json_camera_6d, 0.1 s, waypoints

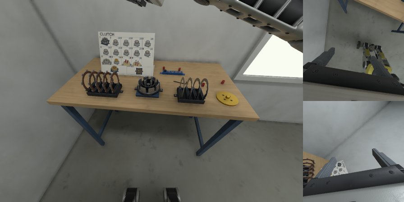R -59 -328 230, -78 -56 28, 38 -78 -49, 110. L -377 -38 173, 0 68 73, 100 0 0, 110. Base. Head 0 47. Camera 1310, 0 -68 -73
{"right": {"position": [-0.059, -0.328, 0.230], "rotation": [-0.494, 0.271, -0.826, 0.383, -0.785, -0.487], "gripper": 0.110}, "left": {"position": [-0.377, -0.038, 0.173], "rotation": [0.001, -0.733, 0.681, 1.000, 0.001, -0.001], "gripper": 0.110}, "base": [0.000, 0.000, 0.000], "head": [0.001, 0.821]}

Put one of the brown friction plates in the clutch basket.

{"right": {"position": [-0.034, -0.331, 0.265], "rotation": [-0.530, 0.006, -0.848, 0.489, -0.815, -0.311], "gripper": 0.110}, "left": {"position": [-0.378, -0.037, 0.173], "rotation": [0.001, -0.732, 0.681, 1.000, 0.001, -0.001], "gripper": 0.110}, "base": [0.000, 0.000, 0.000], "head": [0.007, 0.818]}
